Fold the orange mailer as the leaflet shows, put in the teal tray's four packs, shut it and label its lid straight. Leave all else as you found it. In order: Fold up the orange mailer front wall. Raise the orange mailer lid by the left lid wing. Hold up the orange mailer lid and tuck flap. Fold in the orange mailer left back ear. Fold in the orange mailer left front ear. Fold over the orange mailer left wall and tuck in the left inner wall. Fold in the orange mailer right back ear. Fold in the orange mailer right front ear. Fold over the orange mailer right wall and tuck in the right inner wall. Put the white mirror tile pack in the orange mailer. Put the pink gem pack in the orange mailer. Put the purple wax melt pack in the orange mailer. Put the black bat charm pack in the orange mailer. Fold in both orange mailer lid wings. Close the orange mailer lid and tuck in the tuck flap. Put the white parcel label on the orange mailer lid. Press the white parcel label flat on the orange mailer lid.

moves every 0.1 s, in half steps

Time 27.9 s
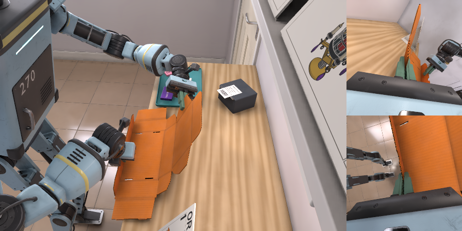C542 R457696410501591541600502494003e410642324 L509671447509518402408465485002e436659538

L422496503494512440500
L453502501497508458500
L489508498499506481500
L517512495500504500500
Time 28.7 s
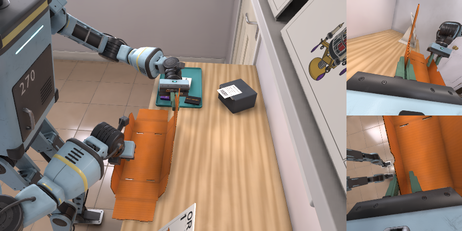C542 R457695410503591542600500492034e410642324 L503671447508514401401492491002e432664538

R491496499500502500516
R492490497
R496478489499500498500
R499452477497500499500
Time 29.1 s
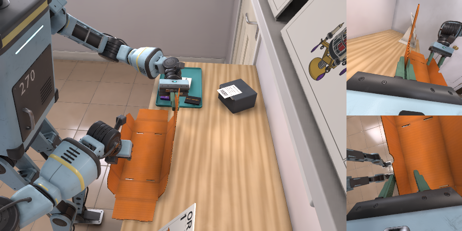C542 R455692409504591542600500491050e408641322 L503671447508514401401492491002e432664538

R507428463493500498507
R530416450483502494500
R551416444471502492506
R563418441467504492500
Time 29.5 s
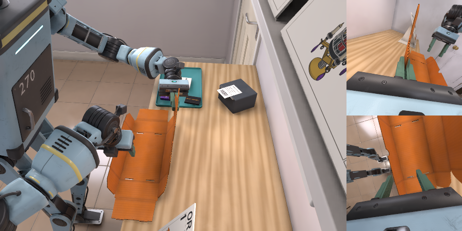C542 R461675399508595530599494491063e411631320 L503671447508514401401492491002e432664538

R567420440464504490505e544440515
R571420440465504492500
R576424442468502495500
R585438454477502507500
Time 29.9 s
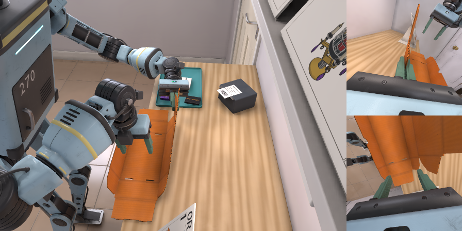C542 R475660387514599508599487490068e421619324 L503671447508513401401492491002e432664538

R590456467487500516500
R580472479494500517500
R560484487500500515505
R532494494501500508500
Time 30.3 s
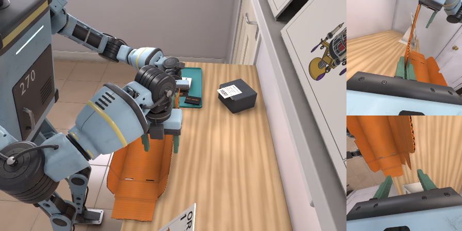C542 R493650380501600500600499491073e432613335 L503671447508513401401492491002e432664538

R510500498501500502497
hold
hold
hold
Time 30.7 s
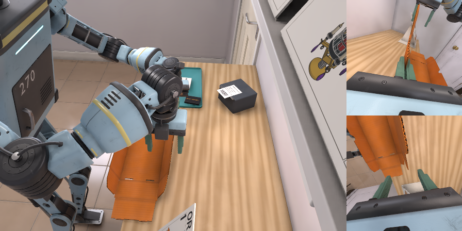C542 R494650380500600500600500491070e432613336 L503671447508513401401492491002e432664538

hold
hold
R515506518501500508493
R527512537501498514482
R525522565501498513500
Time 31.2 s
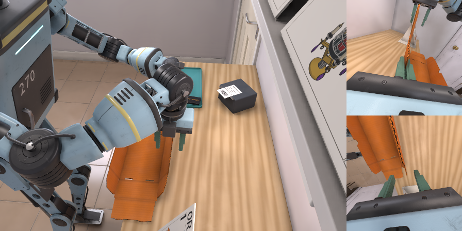C542 R498652385493600501599507492052e436613342 L503671447508513401401492491002e432664538

R518528583499500509489
R509532584500500504500e528508562
R505532578500500500484e520508550
R503528557
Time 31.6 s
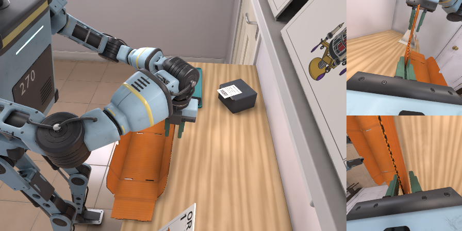C542 R500659403491600500599509492025e443615356 L503671447508513401401492491002e432664538

R502522538
R500514517
R500504506
hold
R500500500500500500475
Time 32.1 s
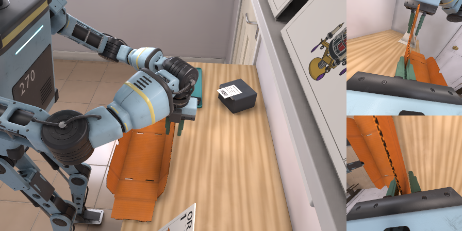C542 R500661407491600501599509491025e444616359 L503671447508513401401492491002e432664538

hold
hold
hold
hold
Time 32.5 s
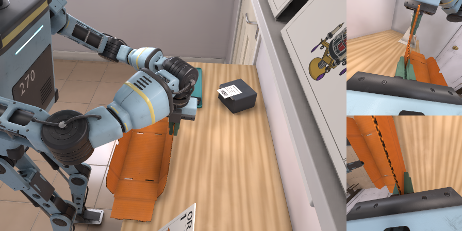C542 R500661407491600501599509492003e444616359 L503671447508513401401492491002e432664538

hold
hold
hold
L500500500
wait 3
L500502500500500500515
L500504500500500500511
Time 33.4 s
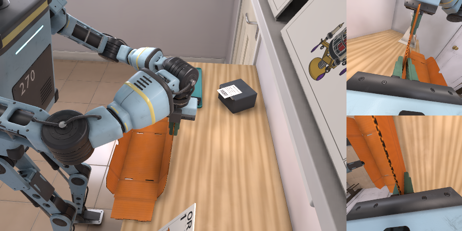C542 R500661407491600501599509492003e444616359 L503671447508513401401492491010e432664538

L500504500
hold
L500502500500500500513
hold
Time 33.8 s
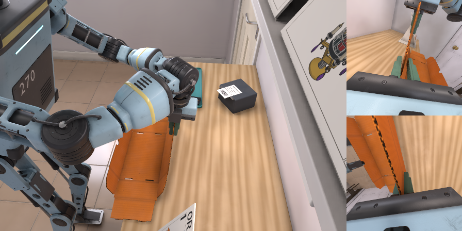C542 R500661407490600501599510492003e444616359 L503672447508513401401492491023e432664538

L501500502
hold
L499498509500500500504
L498498522
